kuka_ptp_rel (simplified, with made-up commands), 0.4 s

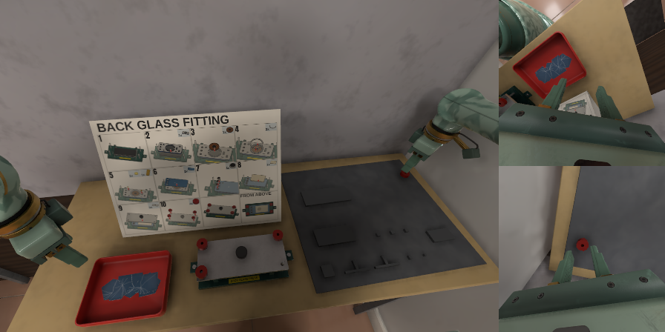R joints 78 56 -82 47 115 -90 -12, 531 -557 50, 2 1 -100, -49 87 0, 33. L joints 47 73 -46 133 116 -117 49, 346 317 128, -1 0 -100, 71 71 -1, 56. Torso joints 314. Base. Head -7 49. Camera 153 -9 547, 66 -8 -75, -12 -99 0

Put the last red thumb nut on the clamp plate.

R: PTP_REL {A1 -3.19, A2 -0.59, A3 0.41, A4 -1.01, A5 -1.12, A6 3.75, A7 -2.11}
R: GRIP(32.3)
L: PTP_REL {A1 -0.04, A2 0.06, A3 0.03, A4 0.03, A5 -0.02, A6 0.06, A7 -0.04}
